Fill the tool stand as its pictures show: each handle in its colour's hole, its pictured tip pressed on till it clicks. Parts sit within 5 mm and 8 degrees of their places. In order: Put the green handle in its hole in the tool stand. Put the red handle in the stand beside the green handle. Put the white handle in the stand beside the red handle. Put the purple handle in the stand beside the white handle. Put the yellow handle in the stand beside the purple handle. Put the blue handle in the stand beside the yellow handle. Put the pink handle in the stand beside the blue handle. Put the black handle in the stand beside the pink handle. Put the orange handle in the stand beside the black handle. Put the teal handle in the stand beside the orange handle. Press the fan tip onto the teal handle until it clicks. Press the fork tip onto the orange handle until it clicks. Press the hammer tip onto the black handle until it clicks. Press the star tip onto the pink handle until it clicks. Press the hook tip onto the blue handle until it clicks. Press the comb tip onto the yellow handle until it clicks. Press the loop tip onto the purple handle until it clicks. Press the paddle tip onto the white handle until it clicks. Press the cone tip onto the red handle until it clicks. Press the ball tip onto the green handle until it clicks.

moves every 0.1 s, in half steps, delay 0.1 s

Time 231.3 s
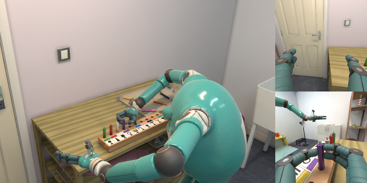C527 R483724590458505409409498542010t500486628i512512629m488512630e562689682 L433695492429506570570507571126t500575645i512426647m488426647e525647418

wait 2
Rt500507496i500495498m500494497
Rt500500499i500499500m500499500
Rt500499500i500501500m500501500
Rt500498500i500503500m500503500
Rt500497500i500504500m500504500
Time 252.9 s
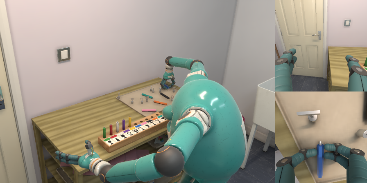C527 R569746751500600500409500458012t500484628i512514630m488513630e604673686 L433695492429506570570507571126t500575645i512426647m488426647e525647418

Rm500489494
Rt500513493i500488494m500488494
Ri500489495
R500504500
hold
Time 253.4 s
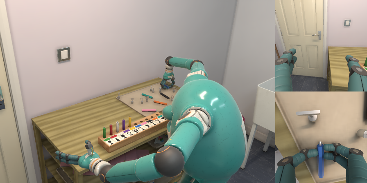C527 R569746751500600500409500458010t500485628i512512629m488511629e604673687 L433695492429506570570507571126t500575645i512426647m488426647e525647418

hold
R500488500
R501470498
R498450499
R498438496
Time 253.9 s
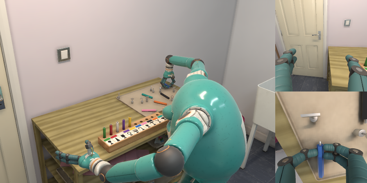C527 R569741750500600500409500458010t500485628i512512629m488511629e605671686 L433695492429506570570507571126t500575645i512426647m488426647e525647418

R493440488497502501500
R489448481492504502500
R480462468489506502500
R471474456487508506500
R464478441481510507500
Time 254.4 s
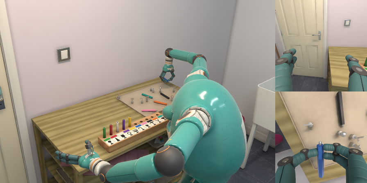C527 R564727743497600493407494463010t500485628i512512629m488511629e608663686 L433695492429506570570507571126t500575645i512426647m488426647e525647418

R458478428479512508500e511496498
R450478416473516509500e512496496
R444480402469518508500
R440480393466518509500
R437478386463518510500
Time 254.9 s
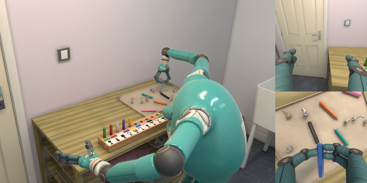C527 R549721719486594470404480480010t500485628i512512629m488511629e611664685 L433695492429506570570507571126t500575645i512426647m488426647e525647418

R438480385461518508500e507522497
R440480383461518506500e507518497
R442480382461518506500e508522498
R443482381459518505500e508526495
R446488380457516504500e502530497
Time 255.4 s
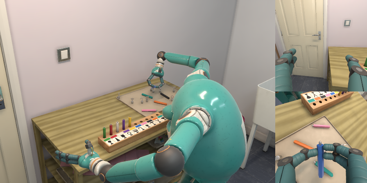C527 R533715687474578442404472505010t500485628i512512629m488511629e613670684 L434696492429506570570507571126t500575645i512426647m488426647e525647418

R446490380459514505500
R446496380460514503500
R447498378458514502500
R450500378458512499500e489546495
R451502376458512499500e483550494
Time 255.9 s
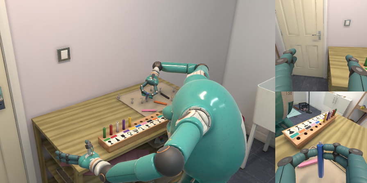C527 R518713653465551422406477527010t500485628i512512629m488511629e612680683 L433695492429506570570507571126t500575645i512426647m488426647e525647418

R453504377458510499500e480560490
R454504378458508499500m500490495e475568487
R459504386461508499500
R464504394465506499500
R469502407469504499500
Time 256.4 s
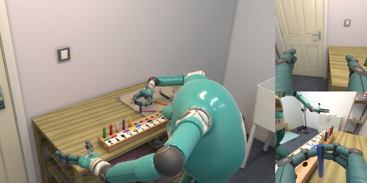C527 R507714624460524411408490539010t500485628i512512629m488511629e606694681 L433695492429506570570507571126t500575645i512426647m488426647e525647418

R474502422475504498500
R479502439479504499500
R485502453484502499500
R490502467491500499500e487518491
R493502481496500500500e490508496
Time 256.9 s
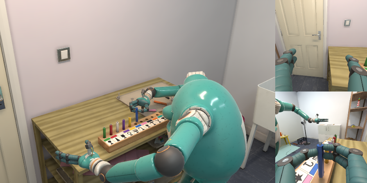C527 R501714605459505409409499541010t500485629i512512629m488511629e599709674 L433695492429506570570507571126t500575645i512426647m488426647e525647418

R497502493e497504498
R499502497e500502500
hold
hold
R500506500501500503500
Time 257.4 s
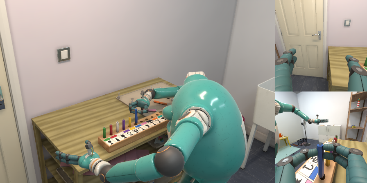C527 R501714604458505409409500542010t500485629i512512629m488511629e598710674 L433695492429506570570507571126t500575645i512426647m488426647e525647418

R499512497501500506500
R499516494502500504500
R499516497502500504500
R499520502
R501524503
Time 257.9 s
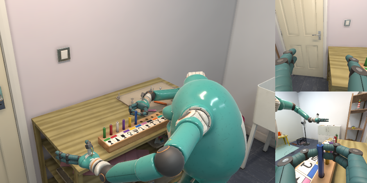C527 R501718603458504409409496542010t500485629i512512629m488511629e599713672 L433695492429506570570507571126t500575645i512426647m488426647e525647418

R501526503
R499524502
R499518502
R499512502
R500506500
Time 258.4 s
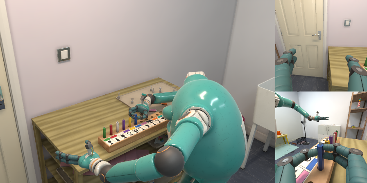C527 R501724604458504409409496542010t500485629i512512629m488511630e599715670 L433695492429506570570507571126t500575645i512426647m488426647e525647418

hold
hold
Rt500510494i500492497m500492497
Rt500504498i500497499m500497499
Rt500499500i500501500m500501500
Rt500498500i500502500m500502500
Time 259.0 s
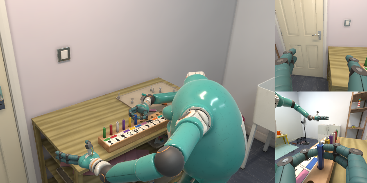C527 R501724604458505409409496542011t500484629i512512630m488512630e599715669 L433695492429506570570507571126t500575645i512426647m488426647e525647418

Rt500497499i500503499m500503499
Rt500496499i500504499m500504499
Rt500494500i500506500m500507500
Rt500496501
Rt500498501i500504501
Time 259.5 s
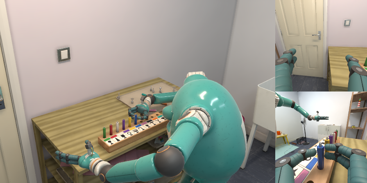C527 R501724604458505409409496542022t500478629i512518630m488518630e599715669 L433695492429506570570507571126t500575645i512426647m488426647e525647418

hold
hold
hold
hold
hold
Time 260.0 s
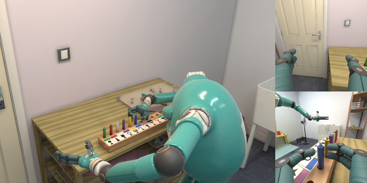C527 R501724604458505409409496542026t500477629i512521630m488520630e599715670 L433695492429506570570507571126t500575645i512426647m488426647e525647418

hold
hold
hold
hold
R505488508
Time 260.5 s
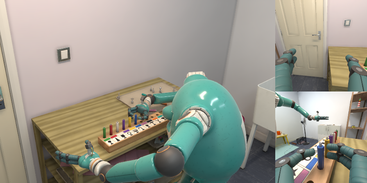C527 R501724604458505409409496542026t500477629i512521630m488520630e599715670 L433695492429506570570507571126t500575645i512426647m488426647e525647418

R510476518
R514466526503500502500
R516464531507498504500e515462524
R516472534518498509500
R518482535530496517500
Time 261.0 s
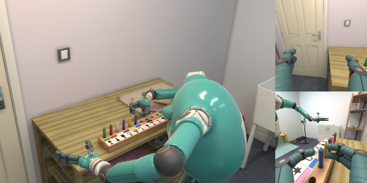C527 R504716610459508409409492541026t500477629i512521630m488520630e603707675 L434695492429505570570507571126t500575645i512426647m488426647e525647418

R522492543546492525500
R529494552559488531500
R533496559570480535500
R536498563576470537500
R536500566579462536500e509418523
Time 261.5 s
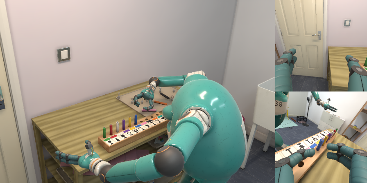C527 R512715624463543418413452514026t500477629i512521630m488520630e608688682 L434695492429505570570507571126t500575645i512426647m488426647e525647418

R536504566577456532500e505424518
R536512566575448527500
R536520566573442520500
R535526568569438515500
R536532566567434510500
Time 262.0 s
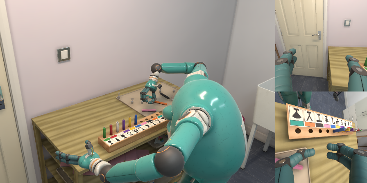C527 R522719643478584450440448439026t500477629i512521630m488520630e608672686 L433695492429506570570507571126t500575645i512426647m488426647e525647418

R534534562563434502500e481448507
R532534558556436498500e481448507
R527534551545444493500
R522530540534456491500
R514522526523470493500
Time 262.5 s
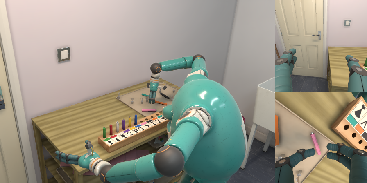C527 R531728660496600491489491401026t500477629i512521630m488520630e604661687 L433695492429506570570507571126t500575645i512426647m488426647e525647418

R509514515513482494500
R505506508507492497500
hold
R501500498500500500500
hold
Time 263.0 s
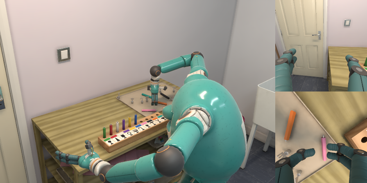C527 R533731663500600500501500400026t500477629i512521630m488520630e602659687 L434695492429506570570507571126t500575645i512426647m488426647e525647418

hold
hold
R497502498
R495506497500498500500
R494520494
R494532494500498500500
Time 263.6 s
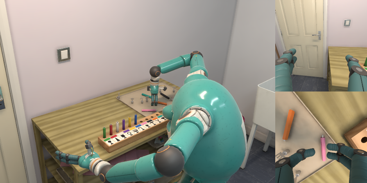C527 R532733663500600500502500400026t500477629i512521630m488520630e600657687 L434695492429506570570507571126t500575645i512426647m488426647e525647418

R496540495
R497540498
R498536499
R498530499
R499522497
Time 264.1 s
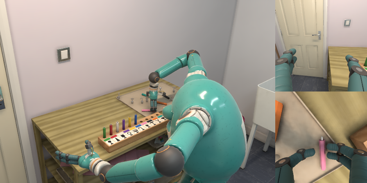C527 R531743662500600500503500400026t500477629i512521630m488520630e596657688 L433695492429506570570507571126t500575645i512426647m488426647e525647418

R500512500
R501506506
R500504507
R501502510
R501502510
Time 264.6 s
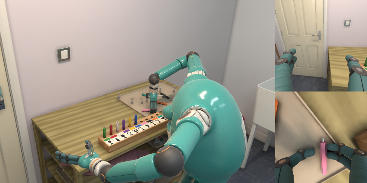C527 R531745663500600500503500400026t500477629i512521630m488520630e596659688 L433695492429506570570507571126t500575645i512426647m488426647e525647418

R499502509
R499502509
R498504506
R501508503
hold
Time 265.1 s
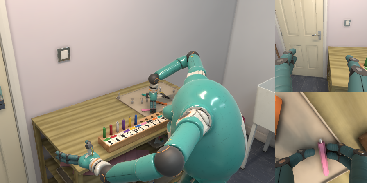C527 R531745665500600500503500400026t500478629i512521630m488520630e596659688 L434695492429506570570507571126t500575645i512426647m488426647e525647418

hold
R501506498500500500500t500505501i500497501m500496501
R501504498i500496501
Rt500505500i500496500m500495500
Rt500503500i500495500m500495500
R502502501t500502500i500495500m500495500
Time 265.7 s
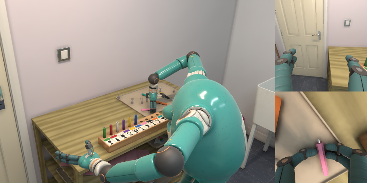C527 R531745665500600500503500400017t500483629i512517630m488516630e596659688 L434695492429506570570507571126t500575645i512426647m488426647e525647418

R502502501t500502500m500495500
Rt500497500i500495500m500501500
Rt500501499i500498499m500498499
Rt500507496i500495497m500494497
Rt500514493i500492495m500490495
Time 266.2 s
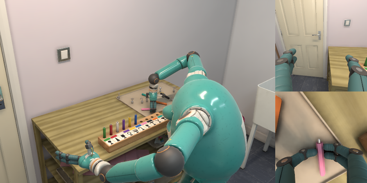C527 R531745665500600500503500400013t500482629i512512630m488514630e596659688 L434695492429506570570507571126t500575645i512426647m488426647e525647418

R500504500t500514492i500491495m500489494
Rt500514493i500489495m500488495
R500502500m500488495
hold
Rm500488494
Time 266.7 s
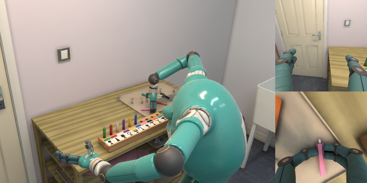C527 R531745665500600500503500400010t500485628i512512630m488512630e596659688 L434695492429506570570507571126t500575645i512426647m488426647e525647418

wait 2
R500486500
R501470498
R499448497
R499434497497502501500
R496430491492510502500
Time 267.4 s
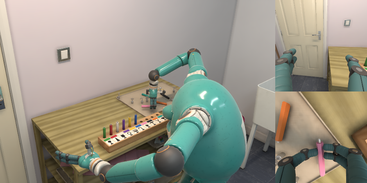C527 R531737665500600500503500400009t500485629i512511630m488512630e597653688 L433695492429505570570507571126t500575645i512426647m488426647e525647418

R493434481483520501500
R487448468471534501500
R480462457461546501500
R478470445451556495500
R474470436441562488500
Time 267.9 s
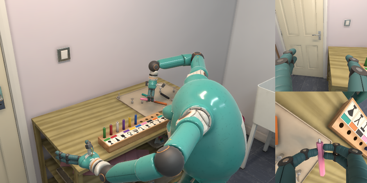C527 R527722654494595470468470410009t500485629i512511630m488512630e603661687 L433695492429506570570507571126t500575645i512426647m488426647e525647418

R472472432435564482500
R473476431434562477500
R473482431434556470500
R473488431431552463500
R473494431430546457500
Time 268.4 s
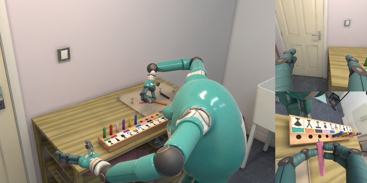C527 R519715634484564425420447471009t500485629i512511630m488512630e602670687 L434695492429506570570507571126t500575645i512426647m488426647e525647418

R473500431429538455500
R472504432430530453500
R474504433435524454500e484610473
R479504444444516457500e489614462
R483504456455508466500t500514491e490592463
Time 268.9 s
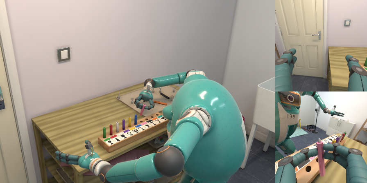C527 R512715615479518404403485519009t500485629i512511630m488512630e598695682 L433695492429506570570507571126t500575645i512426647m488426647e525647418

R488502471469504478500e492558471
R493502481483502486500e496536481
R498500492493502493500e499518490
hold
hold
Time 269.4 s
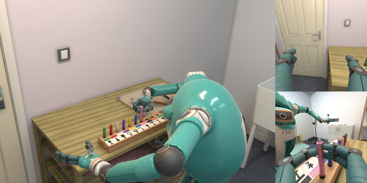C527 R510715610478504403402500522009t500485629i512511630m488512630e597705677 L433695492429506570570507571126t500575645i512426647m488426647e525647418

hold
R498504499
R498508496501500498500
R498510496
R499512497
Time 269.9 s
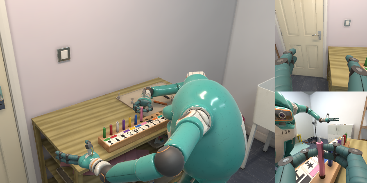C527 R510716610478505403402501522009t500485629i512511630m488512630e596705677 L433695492429506570570507571126t500575645i512426647m488426647e525647418

R501514498
R500516500
R499522502
R500526504501500498500
R501526503
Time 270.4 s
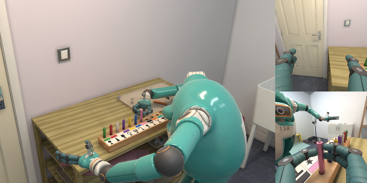C527 R510722610478505403402501522009t500485629i512511630m488512630e596708676 L433695492429506570570507571126t500575645i512426647m488426647e525647418

R499522502
R499518502
R500512500
R500506500
hold
